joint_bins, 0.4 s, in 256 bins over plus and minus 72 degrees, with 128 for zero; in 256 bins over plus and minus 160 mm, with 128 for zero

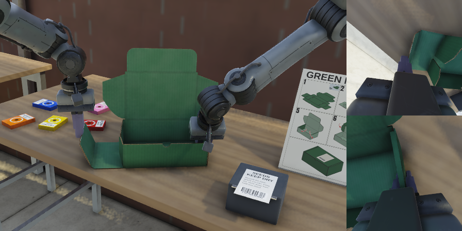R joints 32 20 -108 81 3 -64 109, 328 -63 26, 48 -6 -88, -10 -99 1, 14. L joints 13 40 -39 82 -62 -43 89, 368 293 76, 0 -4 -100, -9 -100 4, 0. Torso joints 670. Base. Camera -575 251 525, 90 -22 -39, -22 -98 5

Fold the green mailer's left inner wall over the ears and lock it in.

128 128 128 128 128 128 128 25 127 124 130 115 134 148 115 0 128 128 128 128
